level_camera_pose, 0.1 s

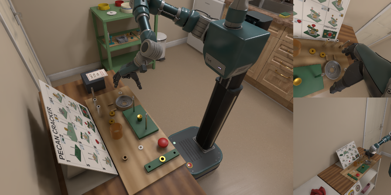R -80 569 660, 0 100 -1, -99 0 14, 96, tips 15 -12 123, 24 106 124, 7 106 125, -10 40 66, -21 39 60. Base. Camera 746, 1 70 71, 100 -2 0
R480642415500600499401500514096t500500500i500500500m500500500r500500500l500500500 B500500500

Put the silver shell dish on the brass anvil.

R478643418499600499400499497096i500501500r500500499l501500499
